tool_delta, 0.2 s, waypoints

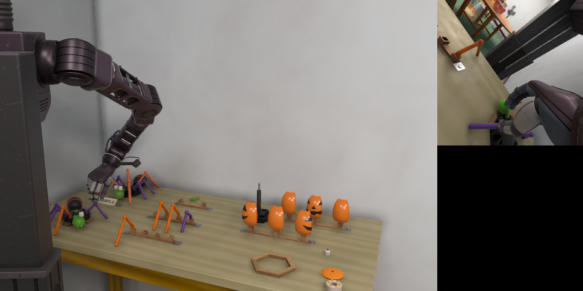R -400 527 1378, -25 97 -4, -31 -12 -94, 27, tips 13 19 104, 19 59 105, 6 59 105, -8 34 55, -18 33 50. Base. Camera 611, 0 24 97, 100 0 0

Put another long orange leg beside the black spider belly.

R534518484495500535501t500500500i501500500m500500500r500500500l500500500 B500500500
